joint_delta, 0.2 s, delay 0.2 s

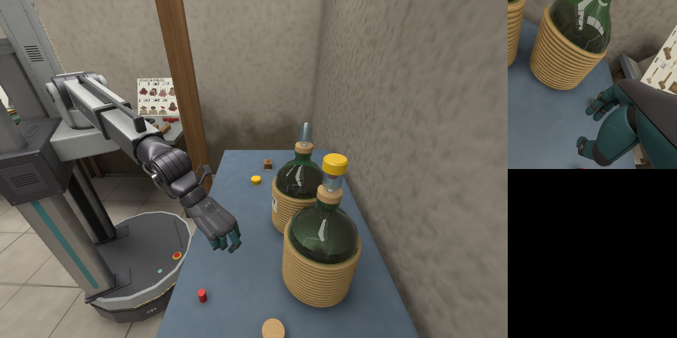R joints 71 83 184 10 -47 -16, 335 -712 159, 1 0 -100, 51 -86 0, 35, tips 15 23 122, 23 73 123, 6 73 122, -9 31 78, -18 32 70. Torso joints 637. Base. Camera 240 -1096 623, 37 76 -54, 89 -45 -3

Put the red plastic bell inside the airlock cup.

R560444508534549439501t500500500i500500500m500500500r500500499l501500500 B500500500
